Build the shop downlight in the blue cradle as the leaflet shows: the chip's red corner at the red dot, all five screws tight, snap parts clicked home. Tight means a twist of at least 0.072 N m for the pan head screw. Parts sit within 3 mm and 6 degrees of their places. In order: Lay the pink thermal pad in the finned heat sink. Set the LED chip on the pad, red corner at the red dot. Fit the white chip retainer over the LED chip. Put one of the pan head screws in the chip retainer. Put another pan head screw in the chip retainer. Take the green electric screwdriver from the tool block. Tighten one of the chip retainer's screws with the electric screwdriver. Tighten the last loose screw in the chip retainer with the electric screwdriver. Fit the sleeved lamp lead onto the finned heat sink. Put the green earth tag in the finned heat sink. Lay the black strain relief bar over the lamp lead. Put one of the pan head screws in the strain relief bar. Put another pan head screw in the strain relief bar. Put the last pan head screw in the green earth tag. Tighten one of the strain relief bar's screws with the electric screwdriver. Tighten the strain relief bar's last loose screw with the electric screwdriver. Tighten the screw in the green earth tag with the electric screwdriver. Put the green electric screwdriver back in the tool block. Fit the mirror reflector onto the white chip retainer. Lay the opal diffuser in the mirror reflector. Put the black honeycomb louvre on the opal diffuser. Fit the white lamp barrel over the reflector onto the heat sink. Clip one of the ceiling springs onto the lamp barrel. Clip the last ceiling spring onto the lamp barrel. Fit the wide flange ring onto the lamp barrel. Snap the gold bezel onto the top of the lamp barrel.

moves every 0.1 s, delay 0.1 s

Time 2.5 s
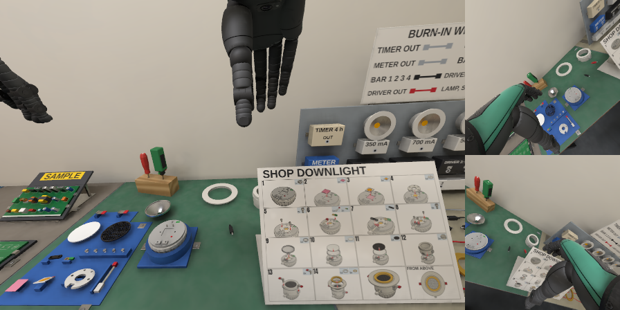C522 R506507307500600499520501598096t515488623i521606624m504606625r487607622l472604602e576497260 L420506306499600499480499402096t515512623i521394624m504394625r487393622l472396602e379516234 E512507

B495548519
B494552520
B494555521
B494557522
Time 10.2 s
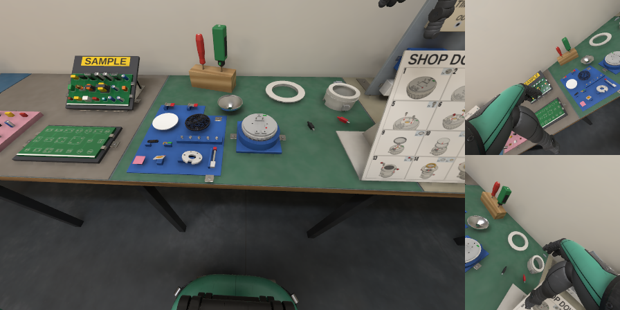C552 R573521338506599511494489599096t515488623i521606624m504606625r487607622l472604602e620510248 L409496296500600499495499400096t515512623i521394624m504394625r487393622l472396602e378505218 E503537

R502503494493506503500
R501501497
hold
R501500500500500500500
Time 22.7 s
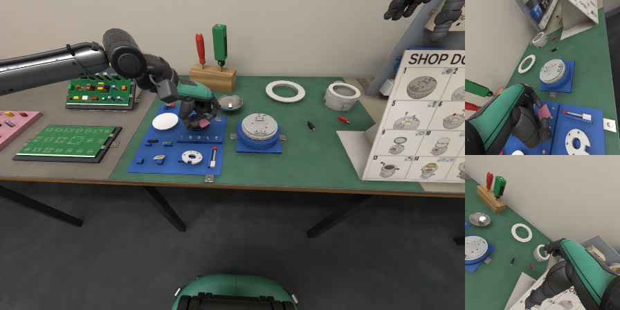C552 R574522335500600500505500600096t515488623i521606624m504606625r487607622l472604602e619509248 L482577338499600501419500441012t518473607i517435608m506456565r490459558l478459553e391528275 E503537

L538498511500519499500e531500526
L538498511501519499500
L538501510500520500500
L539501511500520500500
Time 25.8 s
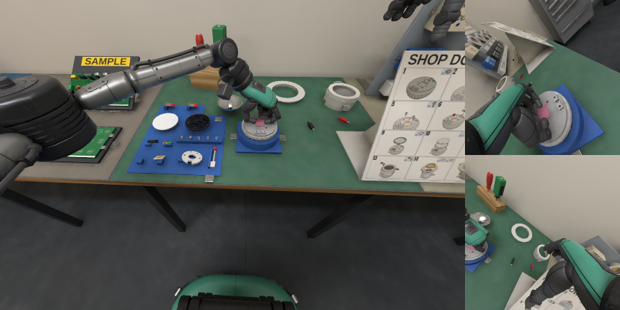C552 R574523335500600500505500600096t515488623i521606624m504606625r487607622l472604602e619509248 L521588349503600506401502511012t517473607i518435608m506456565r490459558l478459553e433539298 E503537

Lt499502500i499498500
Lt499503500i500497500
Lt499505500i499494500m500501503r500500502l500500502
Lt500503499m500501505
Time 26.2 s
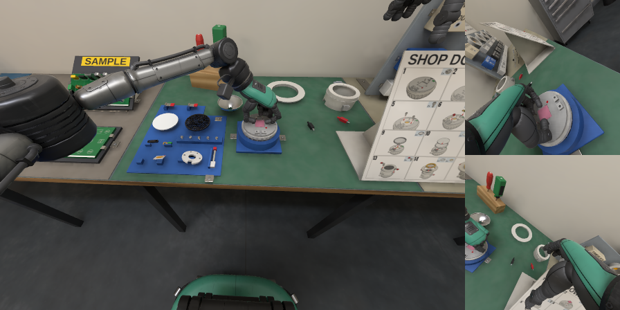C552 R574523335500600500505500600096t515488623i521606624m504606625r487607622l472604602e619509248 L521588349503600506401502511015t516475607i517433608m506456565r490459558l478459553e433539298 E503537

Li500497499m500500506l501502503
Lt501500500m500500505r500500502l501502504
Lm500500504
Lr500500502
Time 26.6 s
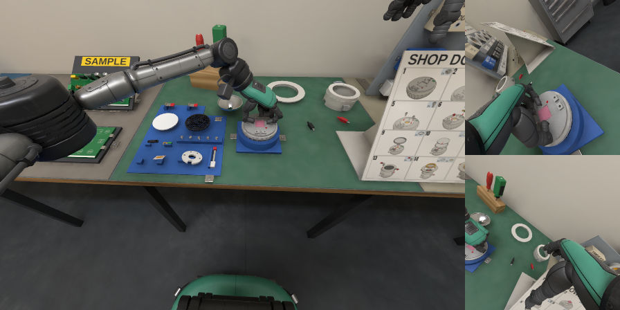C552 R574523335500600500505500600096t515488623i521606624m504606625r487607622l472604602e619509248 L521588349503600506401502511020t516478606i517428608m506456572r490459561l479461556e433539298 E503537

Lr500500502l500500502
Lr500500502
Lr500500502
hold
Lr500501501
Lr500501501
L500498500t500497500i500503500
L500487500t500495500i500505500
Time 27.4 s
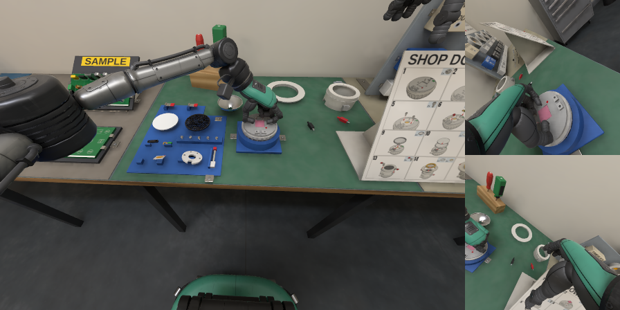C552 R574523335500600500505500600096t515488623i521606624m504606625r487607622l472604602e619509248 L521588349503600506401502511020t517478607i517428608m506456574r490460565l478461560e433539298 E503537

L500476500499499500500
L500479503496495501500i501505500
L500493505494492503500i501505500
L500510505495494502500t501498500i501505500
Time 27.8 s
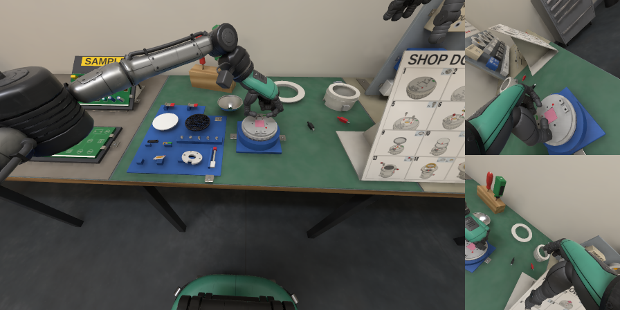C552 R574523335500600500505500600096t515488623i521606624m504606625r487607622l472604602e619509249 L521582350503600504400502508013t517473607i517434608m506456574r490460566l478461560e433536298 E503537

L500519502t501497500i500505500
L500516500499499500500t500497499i500505500e501504500
Lt500496499i500505500
Lt500497500
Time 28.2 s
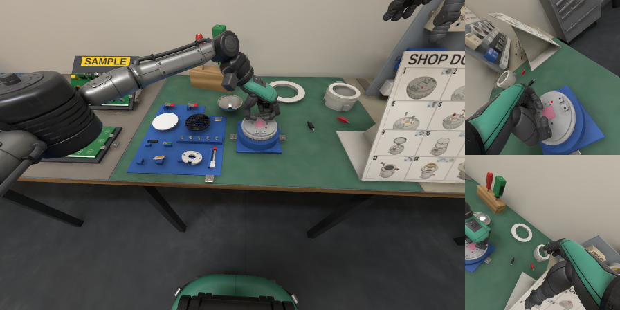C552 R574523335500600500505500600096t515488623i521606624m504606625r487607622l472604602e619509248 L521587350500600499400500503006t518470607i518440608m506457574r490460566l478461560e435538298 E503537

Lt500497500
Lt500497500i500501500
Lt500496500
Lt500501500i500501500
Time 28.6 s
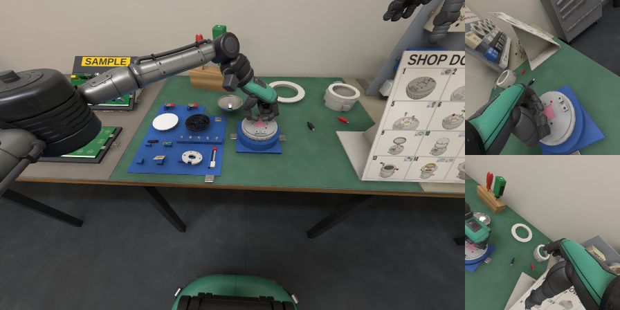C552 R574523335500600500505500600096t515488623i521606624m504606625r487607622l472604602e619509249 L521587351500600499400500502001t517466606i518443608m506457574r490460566l478461560e435537298 E503537

Lt501498498i501504498m500500498r500500498l501500498
Lt500501500i500501500m500500501r500500501l501500500
Lt500498499i500502499m500500499r500500499l500500499
Lt500500501i500498501m500500501r500500501l500500501
L499501500t500498501m500500501
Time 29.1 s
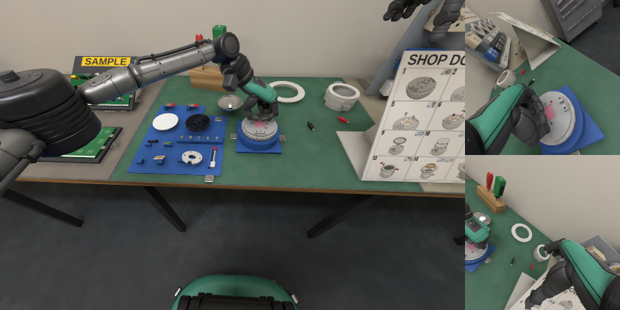C552 R574523335500600500505500600096t515488623i521606624m504606625r487607622l472604602e619509248 L521587351500600499400501502000t518464606i519445607m506457573r490460565l479461559e435537298 E503537

L499504500
L500505499
L500504498
L500501498500501500500
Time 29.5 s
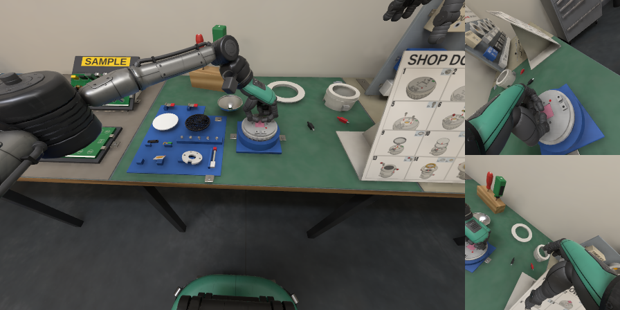C552 R574523335500600500505500600096t515488623i521606624m504606625r487607622l472604602e619509248 L521588350501600499400501502000t518462607i519443608m506457574r490460566l479461560e435538298 E503537

L499499498
L500496498
L500492498
L500491499
